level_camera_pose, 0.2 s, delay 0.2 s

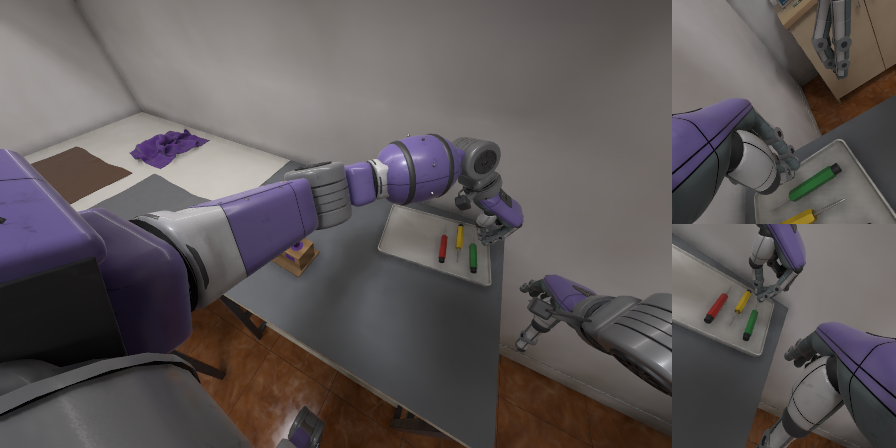R 344 412 144, 0 100 0, 57 0 83, 96, tips 15 -12 123, 21 106 124, 4 106 125, -13 107 122. L 353 421 328, 7 99 8, -94 3 35, 0, tips 15 -45 122, 25 -50 125, 4 -48 124, -10 -43 56. Base. Head 34 49. Camera 1327, 0 75 66, 100 0 0
R586603286500600500557500583096t500500500i500500500m500500500r500500500 L588605332507599508406503535000t500500500i500500500m500500500r500500500 B500500500 E500500

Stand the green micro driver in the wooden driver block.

L589610332505600507406503535029t499521502i501481502m501480502r500501508
